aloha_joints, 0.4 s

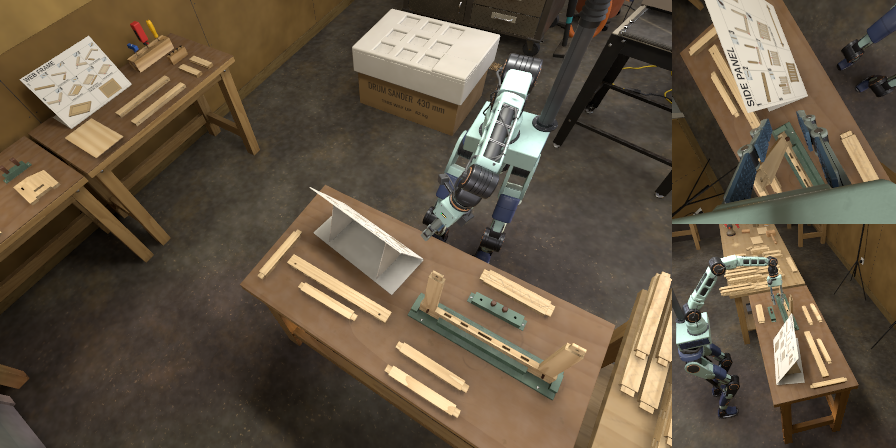R joints -10 35 -4 69 -16 76 -61, 616 -15 342, 3 -31 -95, -94 31 -13, 47. Torso joints 363. Base. Camera 1246 165 1353, -42 -37 -83, -53 84 -11
[-0.168, 0.616, -0.078, 1.209, -0.274, 1.332, -1.059, 0.34, 0.363, 0.000, 0.000, 0.000]

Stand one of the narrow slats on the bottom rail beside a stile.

[-0.167, 0.616, -0.078, 1.208, -0.274, 1.332, -1.059, 0.34, 0.363, 0.022, -0.018, 0.000]
